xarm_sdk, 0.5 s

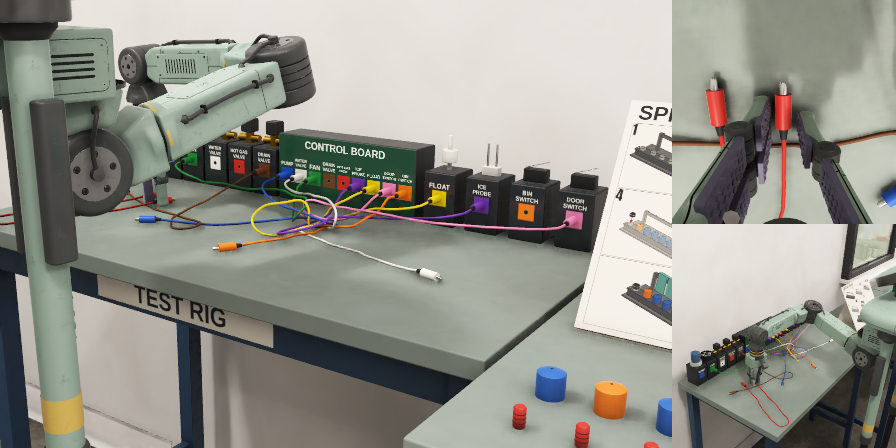R 598 346 20, 7 -1 -100, -20 -98 0, 22. Base. Camera -339 -953 394, 72 65 -26, 67 -74 1
arm.set_servo_cartesian([597.9, 345.7, 19.5, -179.8, -3.9, -11.8])
arm.set_gripper_position(152)
base.move(0.0, 0.0, 0.0)

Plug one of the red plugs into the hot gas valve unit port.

arm.set_servo_cartesian([597.9, 345.4, 18.8, -179.9, -3.9, -11.7])
arm.set_gripper_position(0)
base.move(0.2, 0.0, 0.0)
